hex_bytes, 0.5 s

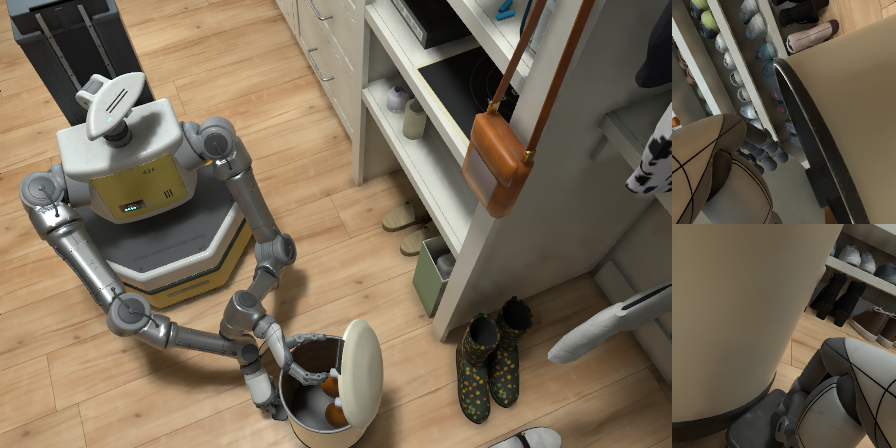R -197 1795 395, 29 95 -15, 21 -22 -95, 0, tips 23 48 87, 19 52 134, 6 47 80, -11 43 72. L -56 1435 426, 96 27 1, -3 5 100, 87, tips 10 1 134, 25 -102 136, 7 -102 136, -11 -103 131. Camera 1823, -1 87 49, 100 1 0

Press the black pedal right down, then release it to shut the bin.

800800800800800800FF480080080080080F80E8008008008008008007888427B47F482E822291800800800800800800800800800800800800
